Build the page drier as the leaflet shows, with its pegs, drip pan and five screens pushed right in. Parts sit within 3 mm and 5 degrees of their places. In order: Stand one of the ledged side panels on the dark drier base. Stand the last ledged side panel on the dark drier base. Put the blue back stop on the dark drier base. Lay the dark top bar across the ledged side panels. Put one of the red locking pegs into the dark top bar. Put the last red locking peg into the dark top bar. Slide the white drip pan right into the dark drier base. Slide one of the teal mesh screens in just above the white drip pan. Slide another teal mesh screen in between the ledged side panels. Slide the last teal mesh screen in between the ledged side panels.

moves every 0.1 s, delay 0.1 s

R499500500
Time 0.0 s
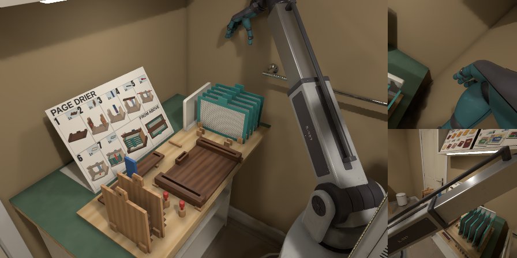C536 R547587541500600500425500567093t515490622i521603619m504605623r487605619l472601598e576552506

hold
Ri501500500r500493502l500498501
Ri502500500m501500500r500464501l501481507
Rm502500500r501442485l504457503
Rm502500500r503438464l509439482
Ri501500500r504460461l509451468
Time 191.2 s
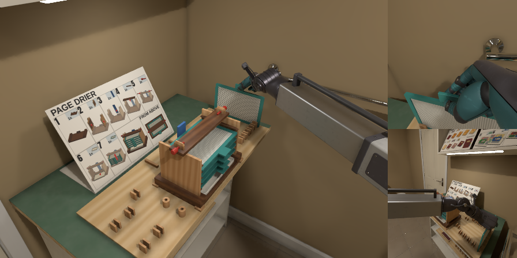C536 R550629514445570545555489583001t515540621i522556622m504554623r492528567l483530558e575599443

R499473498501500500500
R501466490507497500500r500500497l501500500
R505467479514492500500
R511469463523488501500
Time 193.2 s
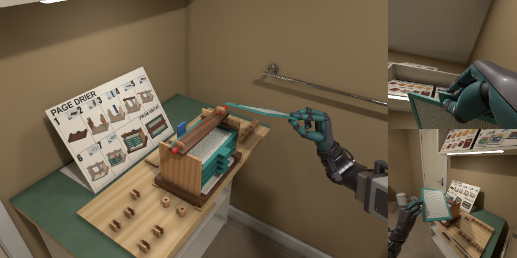C536 R572605409404476514525404515000t516540621i522557622m504553623r492529564l483531556e619634379

R487545452511485491500
R483542468509489489500
R482534484508493489500
R487520495505497492500
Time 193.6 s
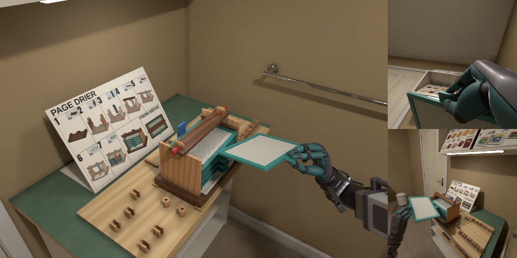C536 R567624388401488491512401503000t515539621i522557622m504553622r492529564l483531556e618646374

R494508499
Rt498520490
hold
hold
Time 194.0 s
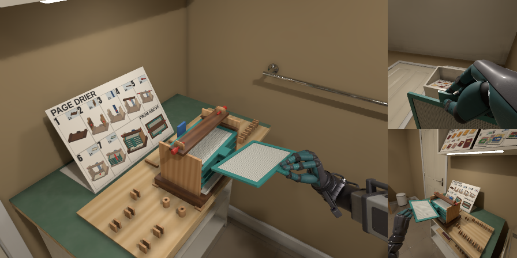C536 R565627387401493490507400500000t515539621i522557622m504553622r492529564l483531556e617646375

hold
R499501501
R499501502
hold
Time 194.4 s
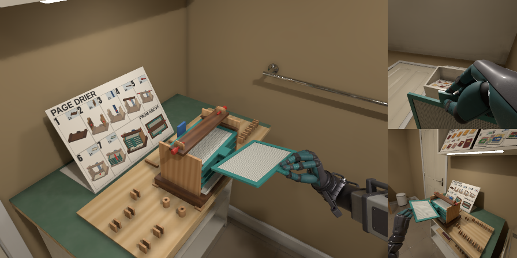C536 R565627387401494489507400500000t515539621i522557622m504553622r492529564l483531556e617646375

hold
hold
R497501503505499501500
R495501506510498502500
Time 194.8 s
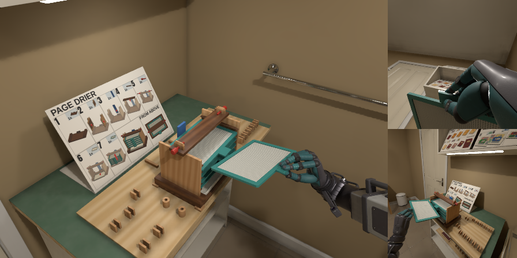C536 R564628387401493489507400497000t515539621i522557622m504553622r492529564l483531556e617647376

R494501507512497502500t497520491m501487493
R494501507511497502500
R492501508507498502500
R489500508m499489494
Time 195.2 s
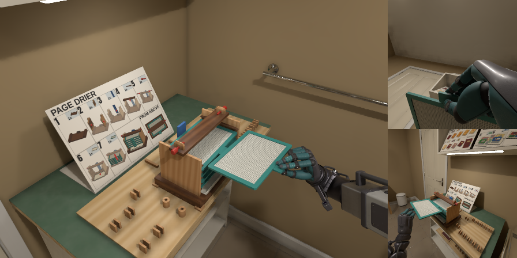C536 R562628390402492484510402483001t515539621i522556622m507553623r492529564l483531556e613647385

R488500508
R489500508
R493501505t498521490m497490495
hold
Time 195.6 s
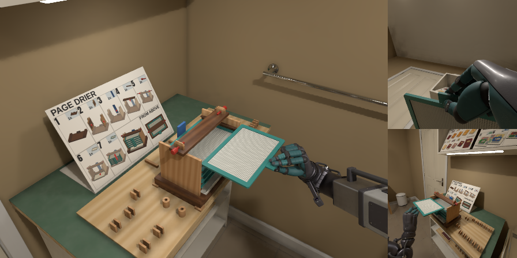C536 R558628393402492484511402483001t514539621i522556621m508553623r492529564l483531556e610647387

R499500501
Rm499487493
hold
R499501500497501500500
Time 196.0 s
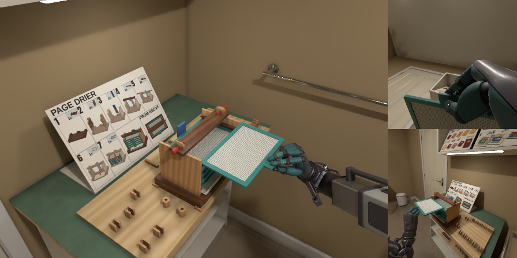C536 R557628393402492484511402483001t513539621i522556621m505554623r492529564l483531556e610647388

R498501499494501501500
R497501498493501501500
R496501499493501501500
R497500502496500500500
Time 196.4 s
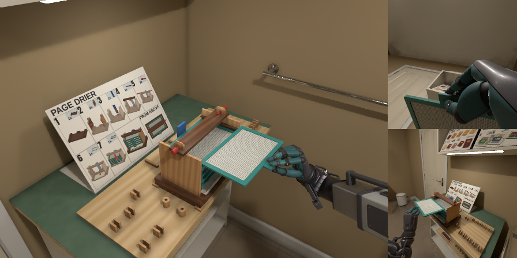C536 R557628392401490486511401492001t513539621i522556621m505554623r492529564l483531556e609649384

R497500506498498500500t501521491m500486493
R498500509500496500500
R498500509500496500500
R498500509500496500500
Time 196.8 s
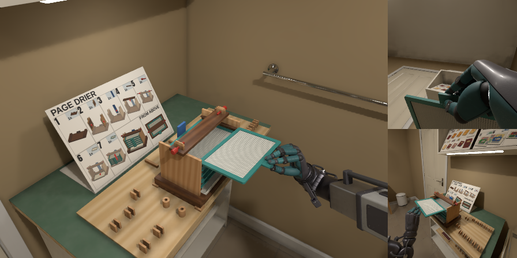C536 R556628394402490483512401493001t513539621i522556621m505553623r492529564l483531556e608649386

R498501508500496500500
R497501507
R496500507500499500500
R495500507500499500500
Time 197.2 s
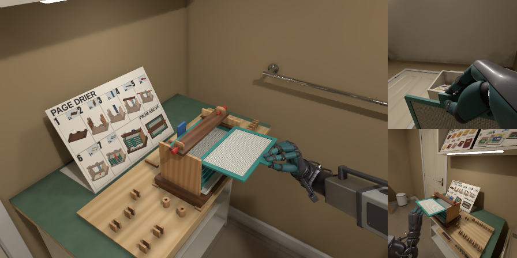C536 R555628397403490479512401494001t514539622i522556621m505553623r492529564l483531556e607650391

R495500507
hold
hold
hold
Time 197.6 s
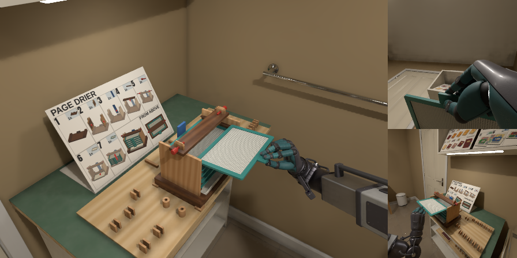C536 R554628399403490478512401494001t514539622i522556621m505553623r492529564l483531556e605650394

hold
R489500508
R479501515
R474501518
R474501518
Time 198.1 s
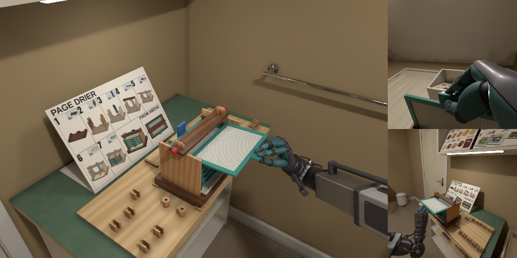C536 R548628403403490478512401494001t514539622i522556621m505553623r492529564l483531556e602650397

R474501517501500500500
R476503517
R478506516
R481509513t501516493i500495498m500489494
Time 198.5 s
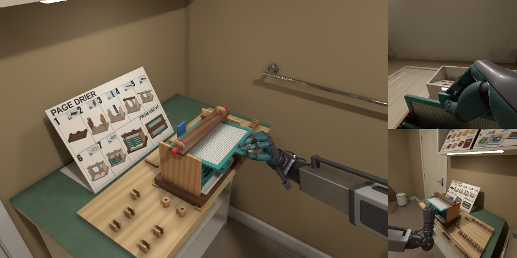C536 R537630410403490477512401493001t513539622i522556621m505553623r492529564l483531556e590652406

R489507508t500506498i500498499m500496498r500500499
Rt500499500i500501500m499500500r500500501l500500501
Rm499501500r499500500l499500500
Ri500501501r500500499l500500499
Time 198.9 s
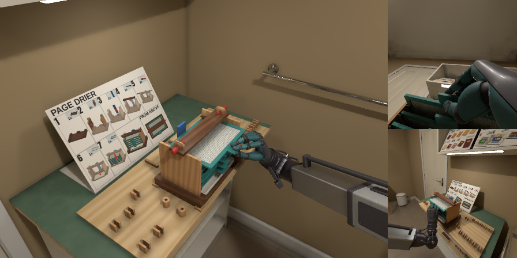C536 R534631412403490477512401493004t514537622i523557622m505555624r492529565l483531557e588654408

Rt500500499i500501500m500501499r500500499l501500500
Rt500498500i500503501m500503500l501500500
Rt500494500i500506501m500508500r500500503l500500502
Rt501495500m501507500l500500509
Rt501497500i501503500r499502509l500500507
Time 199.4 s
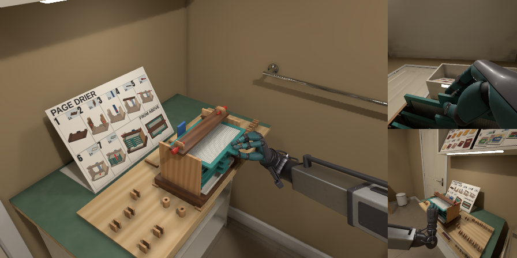C536 R534631412403490477512401493012t513533622i523562623m505560624r492528566l483531557e588654408

Ri501500500l500501510
Rr500501504
R500500500r500501503l500501505
R506500496r500501503l500502504
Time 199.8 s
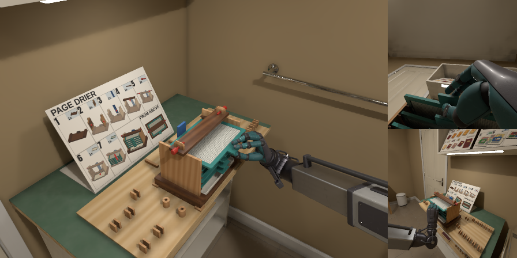C536 R534631412403490477512401493016t514532622i524563623m506563623r492530575l482531567e588654408

R513500492l500501502
R517500490l500501502
R516498491r500500501l500500502
R510494495
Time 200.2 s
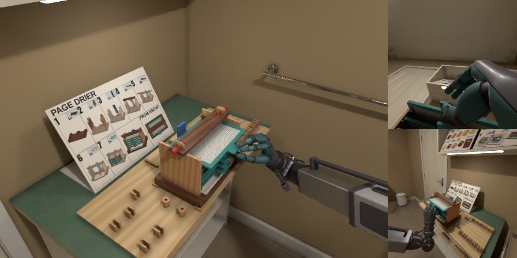C536 R540631408403490478512401493016t514532622i524563623m506563623r492531578l482532570e594653404

R502490500
R492493506
R484497511
R483500512
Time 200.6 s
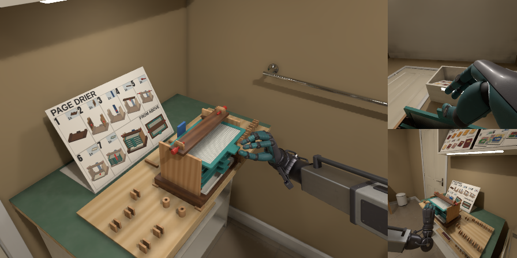C536 R539628409403490477512401493016t514532622i524563623m506563623r492531578l482532571e593651404

R486500510
R490500507
R492500505
hold
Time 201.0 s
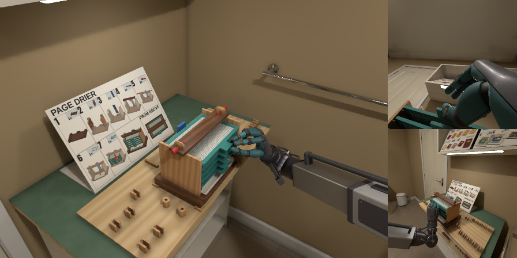C536 R534628413403490477512401493016t514532622i524563623m506563623r492531579l482532571e588651408

hold
R499500501
hold
R502500500
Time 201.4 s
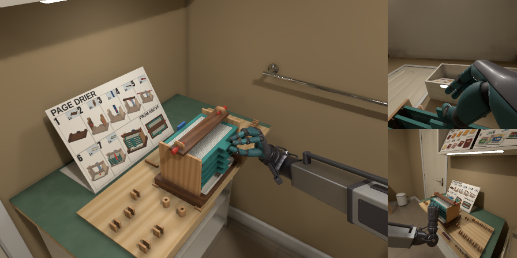C536 R533628413403490477512401493016t514532622i524563623m506563623r492531579l482532571e587651409

R512499493
R523497486t501498500i500502500m500502500
R531495483t501497500i500504500m500504500
R535494483t500499500i500502500m500502500
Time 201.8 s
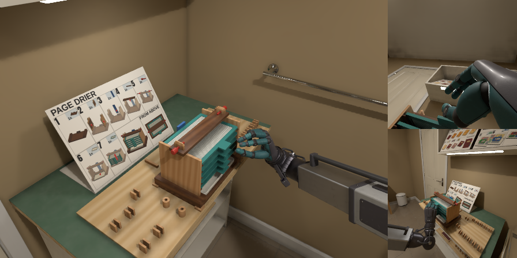C536 R540627409403490478512401493018t515531622i524563623m506564623r492531579l482532571e591650406

R533494485t500496500i500504500m500504500
R528495487t500494500i500507500m500506500
R516497492t500490500i500510500m500509499
Rt500490500i500510500m500509500
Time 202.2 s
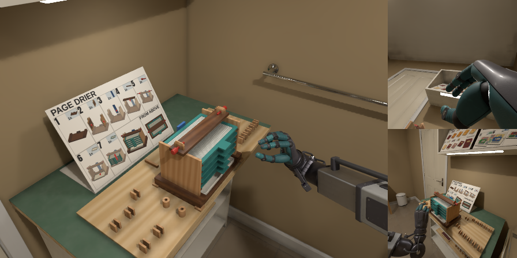C536 R553625403403490478512401493032t515524622i524571623m506571623r492531579l482532571e605647398

Ri500506500
hold
R498499502499501500500t500500501i500499500m501500500
R491493505497508497500t500501500i500499500m500499500
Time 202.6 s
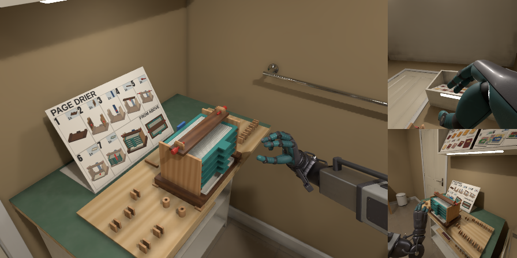C536 R553625403403490478512401493044t515518622i524577623m506577623r492531579l482532571e605647398

R480485509495517493500t500503500i500498500m500498500
R464477516492525489500t500504499i500499500m500498499r500500499
R451473524490531486500t501509499i500496500m500496499r500499497l501500498
R445474528489534484500t500502500i500498500m500497500r500500499l500501500
